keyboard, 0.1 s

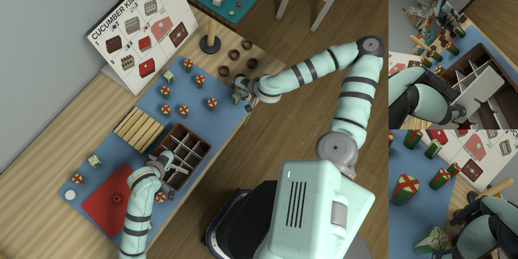R 176 1020 483, 0 100 0, -60 0 80, 28, tips 13 12 104, 13 67 106, 5 37 62. L -74 981 205, 1 100 3, -39 3 -92, 0, tips 13 -33 104, 18 -45 105, 4 -45 105. Base. Camera 1105, 1 95 31, 100 -1 0

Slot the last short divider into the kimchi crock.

L> f5 s1
